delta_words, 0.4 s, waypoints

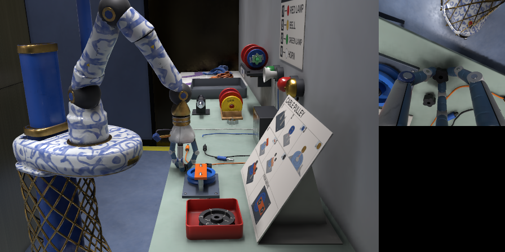R -37 474 1173, 0 100 0, 15 0 99, 24, tips 0 -21 147, 17 10 146, -17 10 146. Base. Camera 1345, -1 27 96, 100 3 0

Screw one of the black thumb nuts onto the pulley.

R up 30 close 15t500511495i487492493m513493493 B500500500
